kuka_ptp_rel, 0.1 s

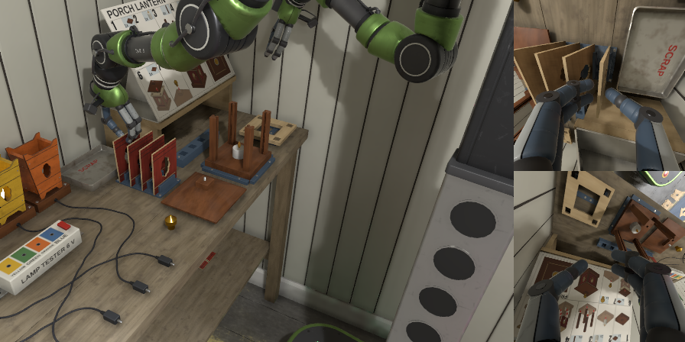R joints 11 -5 120 -13 -72 -133, 511 -289 286, 27 22 -94, -62 78 0, 33, tips 0 -25 145, 12 25 147, -12 24 146. L joints -8 35 39 -2 -45 -160, 676 109 124, -17 -16 -97, 97 12 -19, 16, tips 0 17 145, 12 -16 146, -12 -15 147. Torso joints 843. Base. Camera -115 742 668, 44 -71 -55, -83 -56 6

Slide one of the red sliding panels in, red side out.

L: PTP_REL {A1 0.00, A2 -0.03, A3 0.07, A4 0.00, A5 -0.03, A6 0.00}
L: GRIP(8.1)
L: SET_thumb({thumb_x 0.0, thumb_y -2.0, thumb_z 0.0})
L: SET_index({index_x 0.0, index_y 2.0, index_z 0.0})
L: SET_middle({middle_x 0.0, middle_y 2.7, middle_z 0.0})
